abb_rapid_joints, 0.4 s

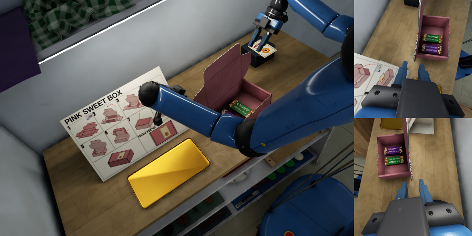R joints 10 20 84 39 -100 -94, 573 -160 200, 11 60 -79, 99 0 14, 32. L joints 17 22 81 39 -104 -101, 574 227 201, 12 -60 -79, -99 0 -15, 31. Torso joints 823. Base. Camera 29 567 927, 56 -28 -78, -65 -74 -19
T_ROB_R: MoveAbsJ [9.6,19.6,84.0,38.5,-100.1,-94.1], vmax, fine, tool0;
T_ROB_R: g_MoveTo 31.6;
T_ROB_L: MoveAbsJ [17.2,22.2,80.6,38.6,-103.6,-100.6], vmax, fine, tool0;
T_ROB_L: g_MoveTo 30.8;
Set_torso [822.9];
Set_base [0.0,0.0,0.0];

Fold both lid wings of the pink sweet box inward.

T_ROB_R: MoveAbsJ [7.9,21.7,77.5,37.8,-99.5,-92.7], vmax, fine, tool0;
T_ROB_R: g_MoveTo 23.6;
T_ROB_L: MoveAbsJ [15.0,23.8,74.5,37.7,-102.8,-98.7], vmax, fine, tool0;
T_ROB_L: g_MoveTo 23.8;
Set_base [-0.1,-0.1,0.0];
